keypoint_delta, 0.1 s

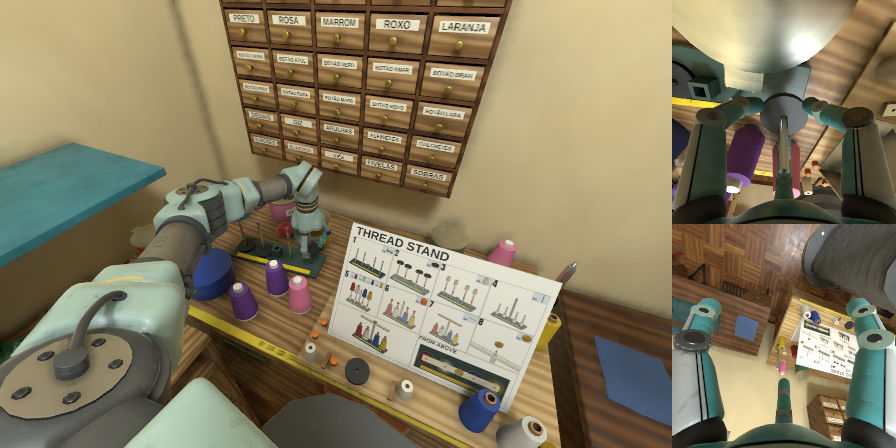R 454 131 -20, 0 100 0, -82 0 57, 142, tips 0 -82 147, 71 41 147, -71 41 147. L -81 607 609, -1 100 -1, 94 1 35, 51, tips 0 32 147, 29 -18 147, -30 -17 146. Base. Camera 1536, 0 65 76, 100 0 0

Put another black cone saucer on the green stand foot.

R500500500m500500500 L500523499487499496515499506t500494498i492505497m508505497 B500500500
